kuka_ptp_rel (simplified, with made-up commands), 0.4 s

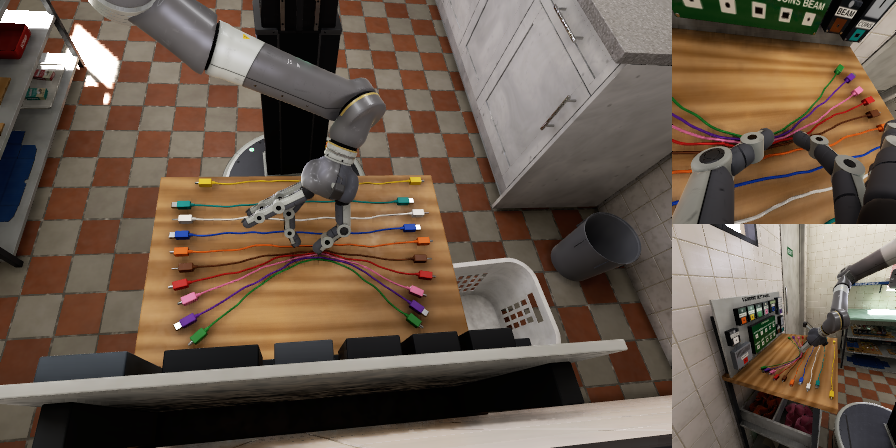R joints 54 103 47 124 47 -108 52, 530 -45 854, 60 -37 -71, -32 -92 21, 25, tips 0 -25 175, 30 125 157, 0 22 178, -30 125 157. Torso joints 968. Camera 863 -119 1565, -45 17 -88, 16 98 11

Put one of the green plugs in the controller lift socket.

PTP_REL {A1 0.11, A2 -2.86, A3 -1.00, A4 2.10, A5 -3.17, A6 4.80, A7 -2.60}
GRIP(24.4)
